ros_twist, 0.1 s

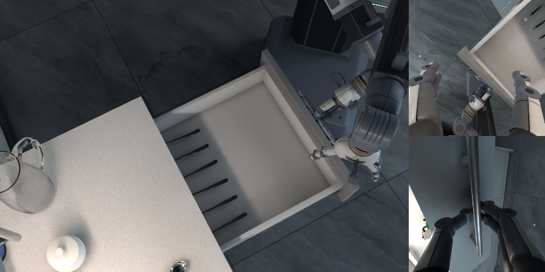R 493 20 799, 60 -59 -53, -37 38 -85, 0, tips 0 -5 143, 12 2 144, -12 2 144. L 688 101 1018, 0 0 -100, 0 -100 0, 126, tips 0 75 145, 12 -74 147, -12 -74 147. Camera 1077 -74 2072, -32 -15 -93, -30 95 -5

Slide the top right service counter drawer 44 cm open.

right_twist: {linear: {x: 0.000, y: 0.000, z: 0.000}, angular: {x: 0.00, y: 0.00, z: 0.00}}
right_gripper: {position: 0.016}
right_thumb: {thumb_x: 0.000, thumb_y: -0.095, thumb_z: 0.003}
right_index: {index_x: 0.000, index_y: 0.071, index_z: 0.002}
right_middle: {middle_x: 0.000, middle_y: 0.070, middle_z: 0.003}
left_twist: {linear: {x: 0.000, y: 0.000, z: 0.000}, angular: {x: 0.00, y: 0.00, z: 0.00}}
left_gripper: {position: 0.126}
left_thumb: {thumb_x: 0.000, thumb_y: 0.000, thumb_z: 0.000}
left_index: {index_x: 0.000, index_y: 0.000, index_z: 0.000}
left_middle: {middle_x: 0.000, middle_y: 0.000, middle_z: 0.000}
